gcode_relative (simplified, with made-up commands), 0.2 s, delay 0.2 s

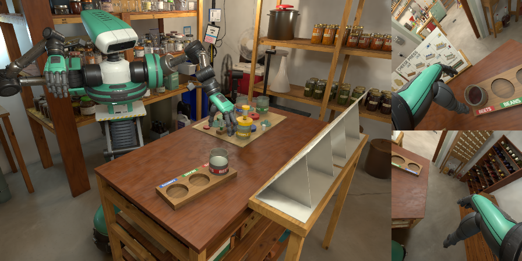R 375 -211 358, 0 -1 -100, 100 0 0, 96, tips 15 -12 123, 21 106 124, 4 106 125, -13 107 122, -28 104 102. L 654 358 231, 0 -1 -100, -89 -46 1, 91, tips 15 6 124, 24 -100 126, 6 -99 125, -10 -40 66, -22 -39 59. Base. Camera 1502 -30 686, -85 28 -45, 32 95 0

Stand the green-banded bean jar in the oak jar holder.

T2 G91 G1 X-2.5 Y21.3 Z10.3 A2.4 B-0.5 C-0.5 S90.4
